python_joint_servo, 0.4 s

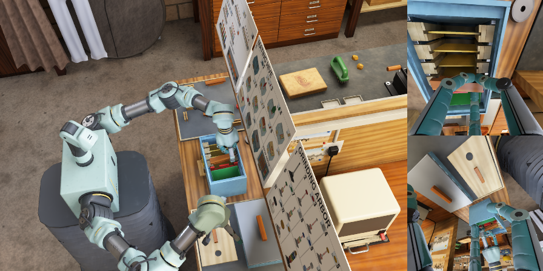R joints 129 56 -98 84 -100 122 54, 484 -322 229, 13 34 -93, -50 84 23, 101, tips 0 -109 130, 29 16 146, -29 17 147. L joints 109 5 -86 58 -121 122 46, 586 -4 137, 8 -7 -99, 84 55 3, 16, tips 0 8 146, 7 -4 147, -27 -17 147. Torso joints 234. Base. Camera 414 -936 1527, 5 60 -80, 98 -16 -7
right.servo_j([2.245, 0.972, -1.704, 1.458, -1.738, 2.134, 0.943])
right.gripper.move(0.101)
right.move_thumb(0.000, -0.109, 0.130)
right.move_index(0.029, 0.016, 0.146)
right.move_middle(-0.029, 0.017, 0.147)
left.servo_j([1.898, 0.082, -1.501, 1.007, -2.105, 2.134, 0.801])
left.gripper.move(0.016)
left.move_thumb(0.000, 0.008, 0.146)
left.move_index(0.007, -0.004, 0.147)
left.move_middle(-0.027, -0.017, 0.147)
torso.move(0.234)
base.move(0.000, 0.000, 0.000)

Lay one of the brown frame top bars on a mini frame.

right.gripper.move(0.102)
right.move_thumb(0.000, -0.110, 0.131)
right.move_index(0.029, 0.017, 0.146)
right.move_middle(-0.028, 0.016, 0.147)
left.servo_j([1.893, 0.081, -1.499, 1.012, -2.107, 2.129, 0.808])
left.gripper.move(0.001)
left.move_thumb(0.000, 0.002, 0.144)
left.move_index(0.001, -0.003, 0.144)
left.move_middle(-0.015, -0.009, 0.144)
